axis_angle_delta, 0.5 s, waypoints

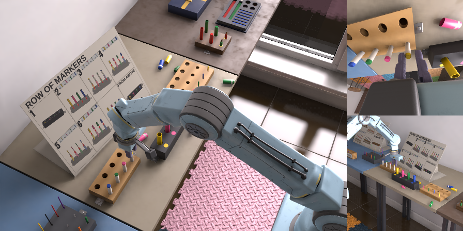R 666 -9 78, 1 0 -100, 1 -100 0, 20. Base. Camera 220 579 1207, 27 -55 -79, -89 -45 0

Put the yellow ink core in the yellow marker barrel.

position: 0.0 -0.1 -0.1; gripper: 0.0
